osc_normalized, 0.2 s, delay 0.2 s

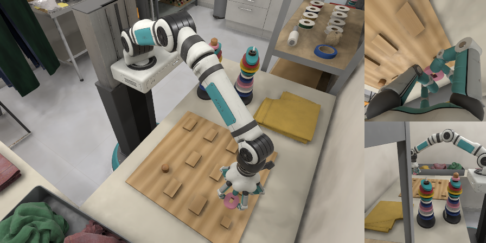R 700 -268 112, 0 -6 -100, 1 -100 6, 66, tips 0 28 100, 26 -8 108, 29 37 147, -30 37 147, -26 -8 108. Base. Camera 719 -626 842, -37 54 -76, 83 56 0

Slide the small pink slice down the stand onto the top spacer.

[-0.107, 0.235, 0.163, 0.007, 0.000, 0.023, 0.36, 0.000, 0.000, 0.000, 0.000, 0.000, 0.000, 0.000, 0.000, 0.000, 0.000, 0.000, 0.000, 0.000, 0.000, 0.000, 0.000, 0.000, 0.000]
